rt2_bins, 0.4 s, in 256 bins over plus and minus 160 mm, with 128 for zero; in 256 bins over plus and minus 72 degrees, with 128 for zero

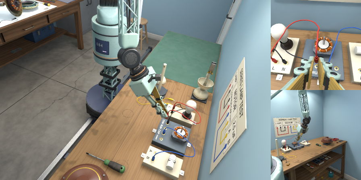R 603 646 148, -8 60 -79, 99 0 -10, 11. Base. Camera 1270 711 840, -71 -25 -66, -40 91 10

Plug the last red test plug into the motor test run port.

0 127 136 90 128 125 128 255 128 128 128
